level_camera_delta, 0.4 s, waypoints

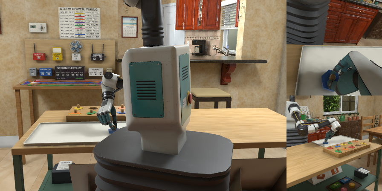R -136 427 1277, 34 93 -16, -40 -1 -92, 4, tips 15 32 124, 16 58 125, 6 44 74, -10 41 65, -21 39 59. Base. Camera 461, 0 21 98, 100 -2 0

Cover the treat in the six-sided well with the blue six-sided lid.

R490450520500501500496t501514495i502487495m500500496r500500495l501501497 B500500500
